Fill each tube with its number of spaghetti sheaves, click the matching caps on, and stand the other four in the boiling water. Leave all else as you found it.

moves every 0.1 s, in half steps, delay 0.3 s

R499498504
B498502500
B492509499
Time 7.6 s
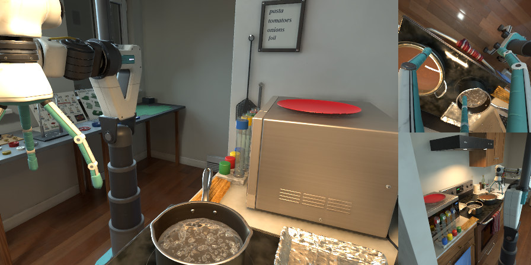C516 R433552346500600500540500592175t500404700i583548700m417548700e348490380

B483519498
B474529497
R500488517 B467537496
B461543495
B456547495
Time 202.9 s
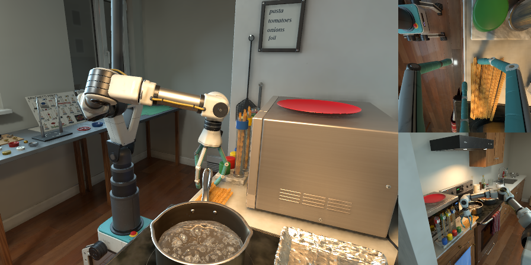C516 R507608458489599499554506416074t500457699i538522699m462522699e428522445

R508496480
R508496482
R507492490
R504488501
R501482509
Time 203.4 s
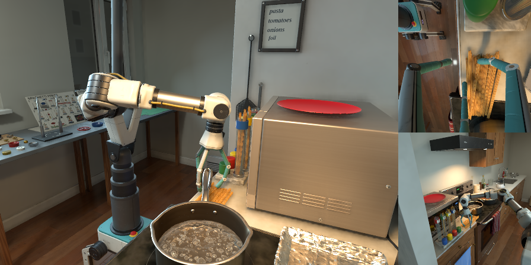C516 R508608453488599499554506416074t500457699i538522699m462522699e428524444

R499480510
R498482508
R498490506
hold
hold
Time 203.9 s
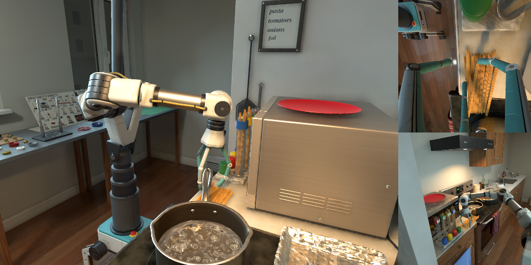C516 R509605453489599499554505416074t500457699i538522699m462522699e429523445

R510502516501494498500t500504493i496498493m502499496
R519508527501488498500t500509478i492495478m507496481
R527514536501484496500t500512470i490494470m511494469
R529518534501486498500t500511479i492495479m509495476
R526522523t500511492i492495491m508495489
R525526514t500510499i492495498m508495498
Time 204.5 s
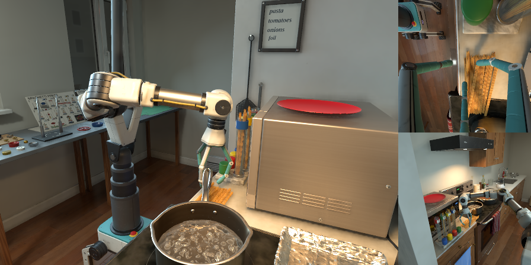C516 R511606455489599499557505418056t500465682i529517683m470517686e431524446

R524526503501496498500t500506499i495497499m505497499
R526524498501492496500t500501499i499500499m501499499
R526518489500482494500t500504498i496498498m504498498
R526514485500472492500t500501500i498499500m502499500
R515510478501466490500t500502499i497498499m503498499
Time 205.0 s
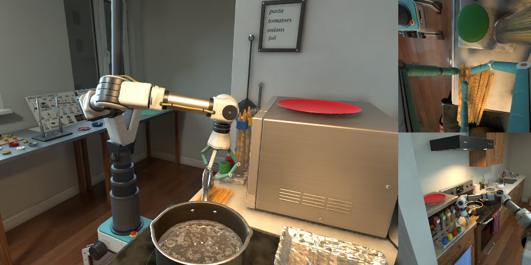C516 R517611459490600499562505422027t500481667i518510667m482510667e436527448

R502508473503464490500t500498501i501501501m499500501
R490504465503462490500e469510478
R484502466503464490500i501501501m499501501
R482504469502474492500
R484510478501486496500
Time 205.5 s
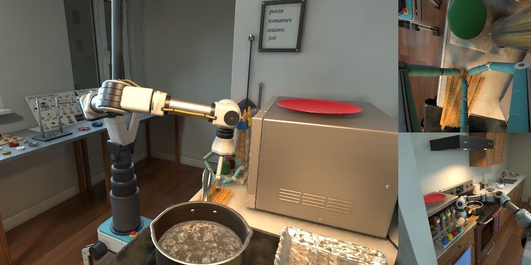C516 R521614454496600499576502436024t500482667i516509667m484509667e434530446

R488514484
R491512489
R494508494
hold
hold
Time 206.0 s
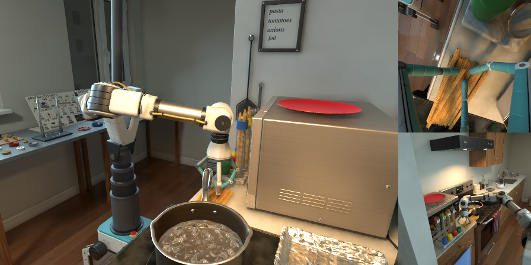C516 R518617449500600500585500447025t500481667i516510667m484509667e429531443

hold
Rt500502500i498499500m502499500
Rt500505500i496498500m504498500
Ri496498500m504498500
R499496502t500504500i496497500m504497500
Rt500504500i496497500m504497500
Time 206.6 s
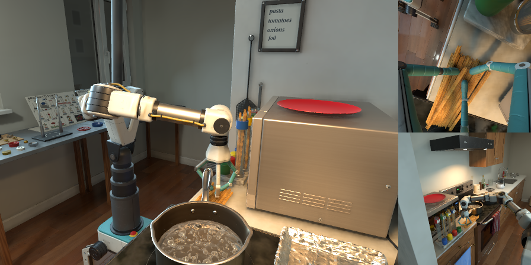C516 R517617448500600500585500447022t500482667i515509667m485509667e429531442

Rt500499500i496497500m504497500
Rt500499500i496497500m499500500
Ri496497500
Ri496497500
Ri499499499m501500500
